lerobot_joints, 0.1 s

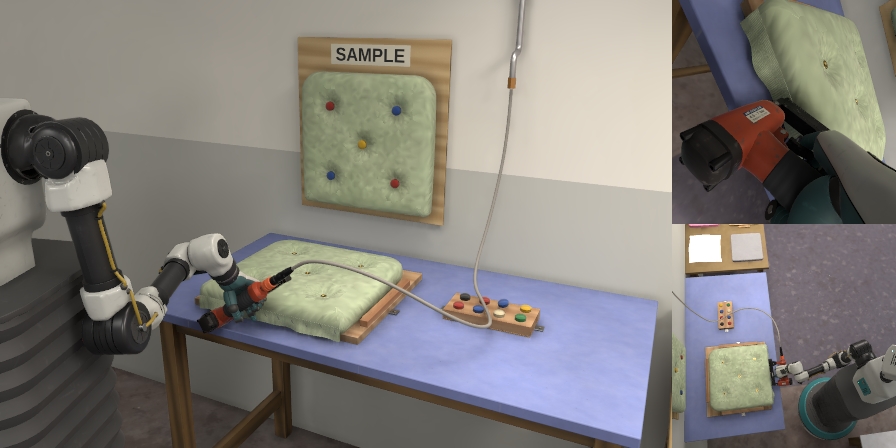R joints -5 8 104 -10 -73 -8, 375 -337 27, -18 -38 -91, 98 4 -21, 24, tips 24 39 91, 24 112 122, 6 46 83, -11 44 78, -25 46 60. Torso joints 451. Base. Camera -934 -854 749, 92 21 -32, 22 -98 -1
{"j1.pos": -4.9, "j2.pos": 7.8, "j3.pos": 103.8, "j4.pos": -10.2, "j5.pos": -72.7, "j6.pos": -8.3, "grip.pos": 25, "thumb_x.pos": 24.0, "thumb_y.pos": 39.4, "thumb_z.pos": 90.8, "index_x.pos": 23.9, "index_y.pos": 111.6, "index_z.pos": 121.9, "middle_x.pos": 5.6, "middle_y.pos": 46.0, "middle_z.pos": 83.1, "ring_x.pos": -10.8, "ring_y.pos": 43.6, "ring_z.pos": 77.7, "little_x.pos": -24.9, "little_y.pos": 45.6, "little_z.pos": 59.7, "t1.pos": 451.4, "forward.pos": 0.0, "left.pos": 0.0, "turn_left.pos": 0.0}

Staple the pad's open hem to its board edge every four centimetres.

{"j1.pos": -2.5, "j2.pos": 6.7, "j3.pos": 102.0, "j4.pos": -13.2, "j5.pos": -73.8, "j6.pos": -4.8, "grip.pos": 13, "thumb_x.pos": 18.0, "thumb_y.pos": 47.2, "thumb_z.pos": 78.5, "index_x.pos": 12.9, "index_y.pos": 124.6, "index_z.pos": 113.9, "middle_x.pos": 6.6, "middle_y.pos": 43.5, "middle_z.pos": 68.0, "ring_x.pos": -10.5, "ring_y.pos": 41.5, "ring_z.pos": 55.8, "little_x.pos": -19.7, "little_y.pos": 33.0, "little_z.pos": 60.0, "t1.pos": 451.4, "forward.pos": 0.0, "left.pos": -0.1, "turn_left.pos": 0.0}
